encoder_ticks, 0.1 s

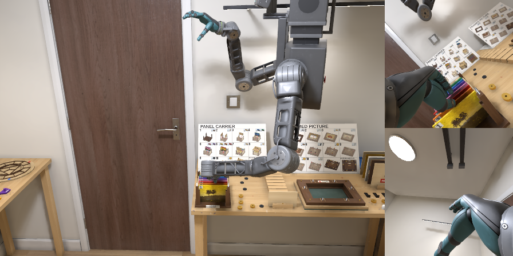R joints 61 7 -34 119 19 -56 50, 502 91 879, 53 77 -34, 48 6 88, 96, tips 15 -12 123, 21 106 124, 4 106 125, -13 107 122. L joints -9 34 -17 92 94 -59 -94, 369 181 151, 10 -36 -93, -14 92 -37, 13, tips 16 -33 124, 21 -61 126, 4 -61 125, -13 -61 121. Torso joints 700. Base. Camera -78 1636 992, 34 -87 -35, -94 -35 -3
2739,2128,1662,3404,2265,1409,2618,96,15,-12,123,21,106,124,4,106,125,-13,107,122,1948,2433,1859,3090,3112,1374,976,13,16,-33,124,21,-61,126,4,-61,125,-13,-61,121,700,0,0,2048

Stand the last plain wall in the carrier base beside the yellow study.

2739,2128,1662,3404,2265,1409,2618,96,15,-12,123,21,106,124,4,106,125,-13,107,122,1917,2485,1819,3208,2971,1428,1152,12,16,-33,124,21,-60,126,4,-61,125,-13,-61,121,700,0,0,2048
